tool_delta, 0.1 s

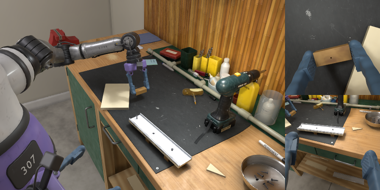R -97 416 342, 58 30 76, 69 31 -65, 100. L -12 585 934, 18 94 -28, -85 1 -52, 53. Camera 1513, 0 55 83, 100 0 0

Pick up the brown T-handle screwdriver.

R500500500 L533538508501501497490
